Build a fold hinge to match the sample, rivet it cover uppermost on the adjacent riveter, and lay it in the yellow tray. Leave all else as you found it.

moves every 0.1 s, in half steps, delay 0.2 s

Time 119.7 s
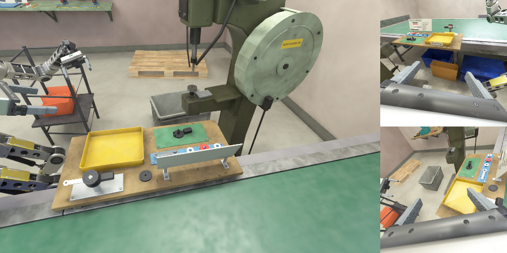C541 R392587378549553569577512437110e337620313 L355623493550535421414526457110e271648538

hold
R502492511504498501500 L501492509502496501500
R504480531511494506500 L500480523504490499500
R500470547517492511500 L500466540506482500500
R493466553525488513500 L503458556508474501500
R486464555527486514500 L504452565511470500500
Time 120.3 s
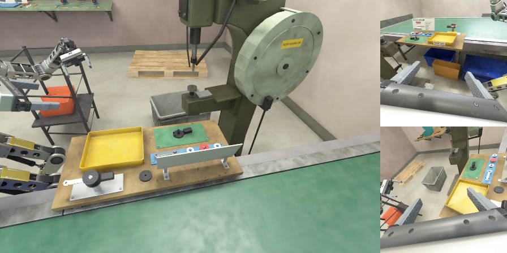C541 R392584382545551573578517440110e337616313 L355620497554537424416527453110e270646539

R485464552529486515500 L507450569511468500500
R485468546526488511500 L510452572511468500500
R490476535518490509500 L514454573511468500500
R492486521511494504500 L517456576511468500500
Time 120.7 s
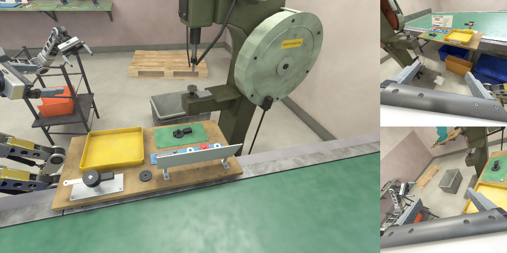C541 R390577394532539586580537453110e335608312 L356609511569542442429531438110e267638544

L519458577511468500500
L521462576511470500500
R500500500 L522466574511470500500
L520472561509476499500
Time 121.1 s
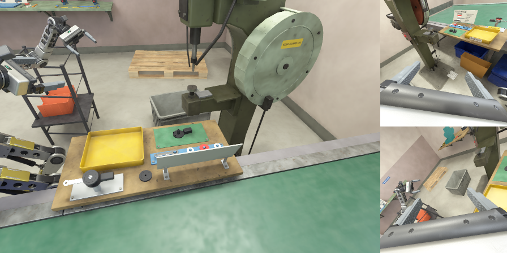C541 R388574398528533590581542459110e335605312 L360600528581546463445537425110e267629547

L517480542506482500500
L510490525504490499500
hold
hold
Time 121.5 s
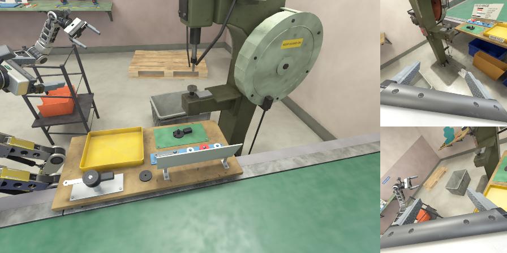C541 R388574398528533590581542459110e335605312 L364594540586548480458542419110e270623548

hold
B501500501
B504500508
B509500520
R501500503 L499502502 B515500534
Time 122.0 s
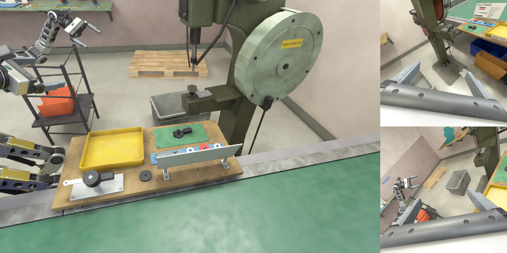C541 R389574398528533590581542459110e335605312 L364594541586547481459542419110e270623548

L499502504 B520501547
B525502557
R501500504 B529502565
L499500502499498502500 B531502570
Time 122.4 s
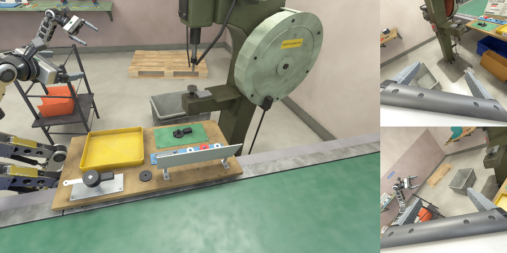C541 R397574417517533593585542469110e351605322 L356594556588547491468543415110e263623551

B532502573
L498500499500500500500 B532502573
B531502571
B529502566
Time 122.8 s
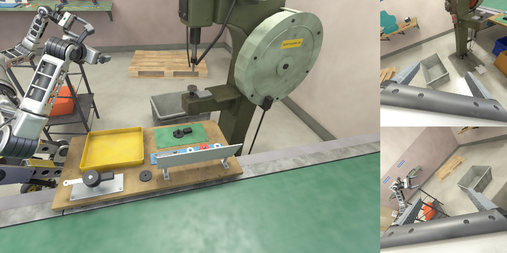C541 R406574454497533594590542488110e381604350 L336594580587548511488542410110e247622555

B526502559
B521501549
R501500498 L503500499 B516500537
R499500496 B511500524
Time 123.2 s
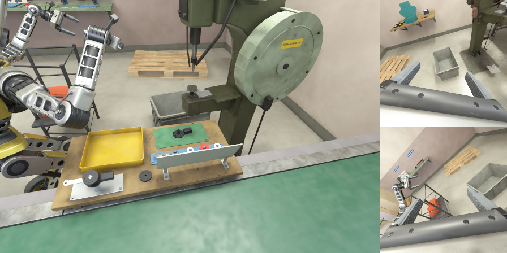C541 R408574488478534592591542506110e404604382 L314594598584548527506542409110e231622556

R501500496 L503498499 B505500511
L503498499 B507500502
B519500499
B535500500
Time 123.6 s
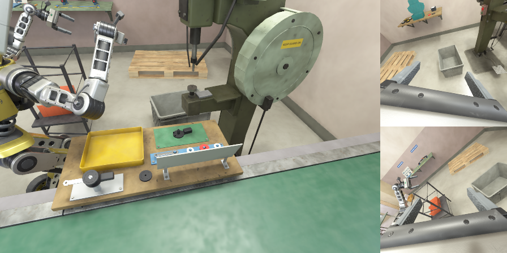C541 R407574498473534590590542511110e411605396 L307594602582548532511542410110e225622555

B547500501
B553500500
B554500500
B549500500
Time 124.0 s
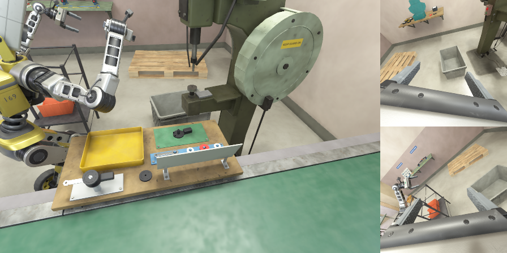C541 R415574512473533590590542511110e418605408 L315594616582548533511542410110e232622567

B539500500
B524500500
R499498496 B509500500
B502500495
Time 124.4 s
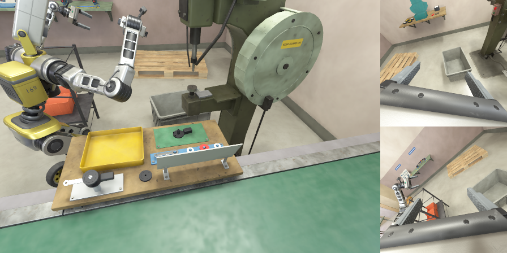C541 R425575529473534590590542511110e429605426 L326595634582548532511542410110e242622585

B503500487
B508500477
B513500469
L502502501 B517499461
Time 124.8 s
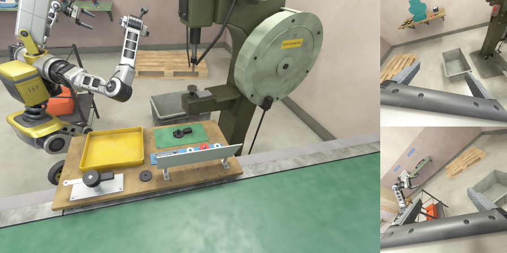C541 R428574528475533591590542509110e429605427 L330594635583548530509542410110e246622589

R501500498 B520499453
L504500499500502500500 B522499445
B525499439
B527498434
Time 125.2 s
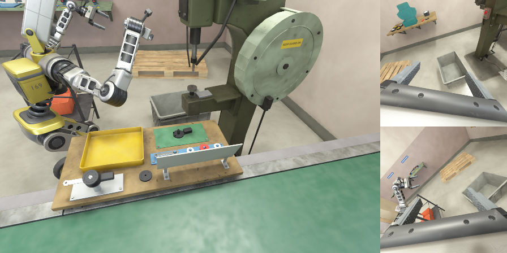C541 R437574518487533593591542497110e426605419 L355594637586548519497542409110e263622602

B529498430
B530498426
B531498422
B532498420
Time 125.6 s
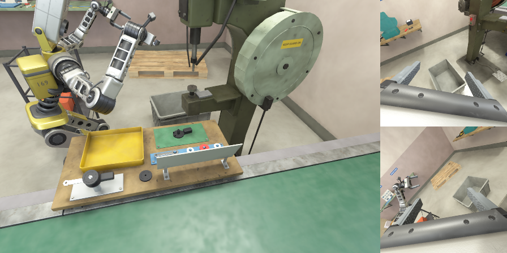C541 R450574500507533594588542479110e419606406 L394594634588548500477542412110e295622618

B533498420
B533497420
B532497421
B531498423
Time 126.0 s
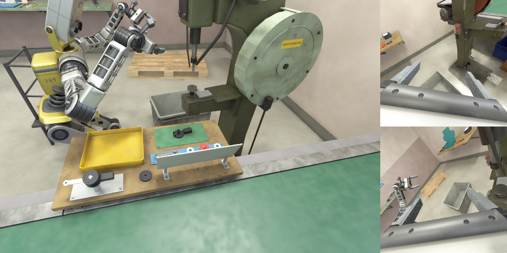C541 R460574474532533588579542455110e403606391 L443594618585548476454542422110e349622630

B530498426
R500500500 B529498430
B526498435
B524499440
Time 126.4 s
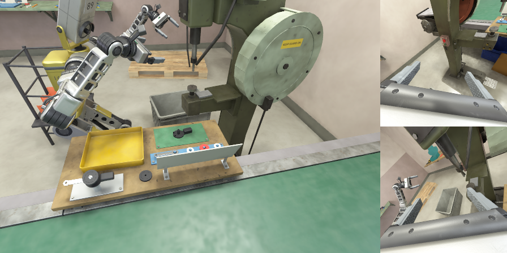C541 R463574453550533580568542440110e391606384 L475594597578548459439542432110e381622629

B521499447
B519499454
R499500502 B515499462
L499500502 B512500470
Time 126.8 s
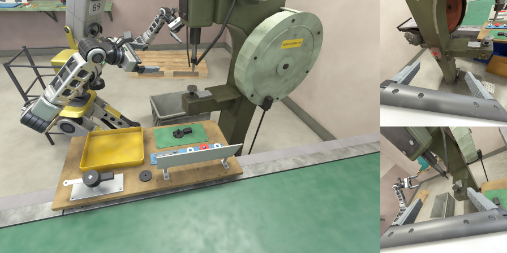C541 R462574435563533570557542429110e379606379 L500594574570548446428542444110e414622622

B509500479
L499500504 B505500488
R502500501
hold
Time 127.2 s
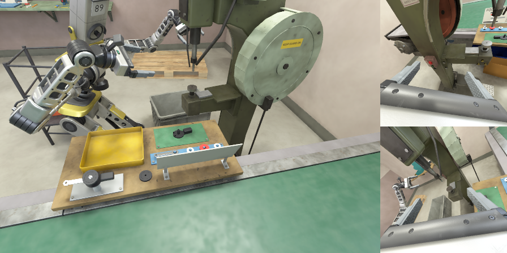C541 R460574427569533565550542425110e372605378 L510594563565548441424542450110e430622616

hold
L500500500
hold
hold
R510516491508500501493
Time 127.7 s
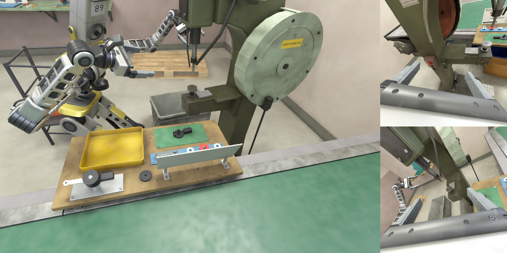C541 R460574426569533564550542424110e371605378 L509594562565548441424542451110e431622615

R521532482517498500480
R534550472527496501500
R542558466533496502487
R546566461535496502500
